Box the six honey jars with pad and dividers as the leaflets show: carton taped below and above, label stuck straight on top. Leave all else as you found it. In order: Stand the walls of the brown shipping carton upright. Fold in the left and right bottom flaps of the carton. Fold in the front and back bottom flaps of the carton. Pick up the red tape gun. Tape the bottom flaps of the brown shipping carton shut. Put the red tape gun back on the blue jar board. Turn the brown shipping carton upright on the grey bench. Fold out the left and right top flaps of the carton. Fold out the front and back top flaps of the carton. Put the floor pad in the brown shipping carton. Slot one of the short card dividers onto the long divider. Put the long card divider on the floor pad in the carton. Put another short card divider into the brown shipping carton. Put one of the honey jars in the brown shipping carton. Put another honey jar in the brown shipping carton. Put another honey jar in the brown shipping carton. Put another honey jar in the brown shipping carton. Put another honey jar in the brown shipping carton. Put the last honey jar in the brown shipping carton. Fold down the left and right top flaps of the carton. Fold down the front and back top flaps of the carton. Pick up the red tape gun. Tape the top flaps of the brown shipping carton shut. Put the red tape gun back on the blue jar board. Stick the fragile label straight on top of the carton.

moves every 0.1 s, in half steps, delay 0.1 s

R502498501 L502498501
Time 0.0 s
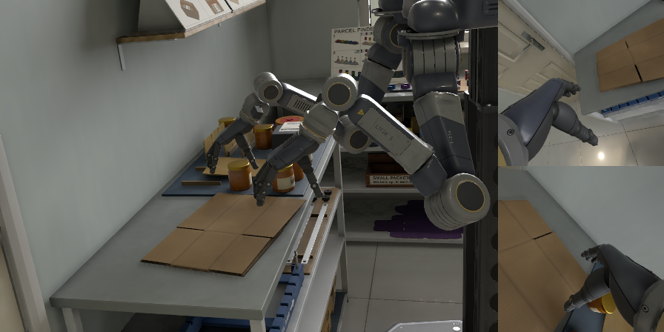C519 R479638635500600500400500506096t515488623i521606624m504606625r487607622l472604602e564631659 L512620534500600500600500494096t515512623i521394624m504394625r487393622l472396602e589623509

B500504498
B500513493
B501526486
L502502494 B502538479
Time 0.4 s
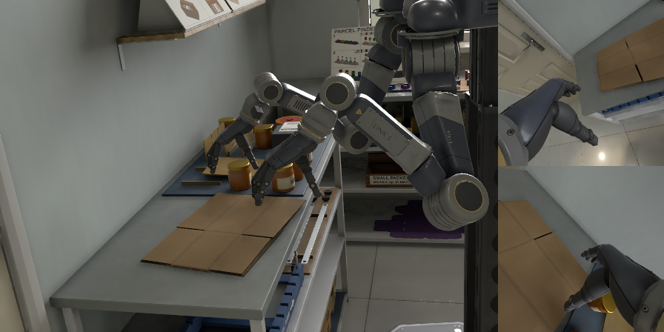C519 R479638634500600500400500507096t515488623i521606624m504606625r487607622l472604602e564631657 L511620533500600500600500493096t515512623i521394624m504394625r487393622l472396602e588622507

B503548474
B503554471
R501500498 B503556470
B503555470
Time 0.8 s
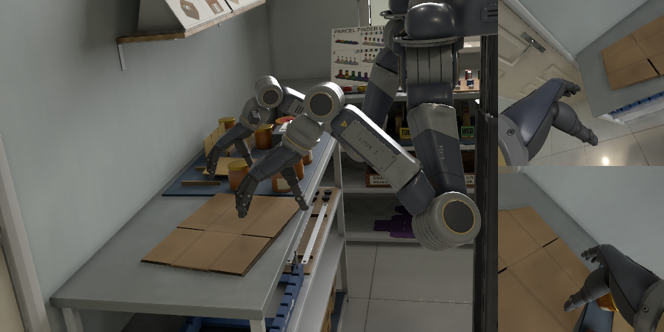C519 R479638622500600500401500516096t515488623i521606624m504606625r487607622l472604602e566631641 L502621519500600500599500484096t515512623i521394624m504394625r487393622l472396602e578623489

B503552471
B503545475
B502535481
B501523487
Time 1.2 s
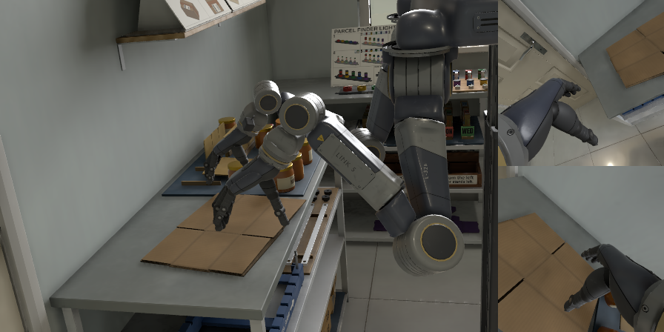C519 R477638612500600500403500524096t515488623i521606624m504606625r487607622l472604602e566631622 L492621506500600501597500476096t515512623i521394624m504394625r487393622l472396602e565623470

B500511494
hold
hold
hold
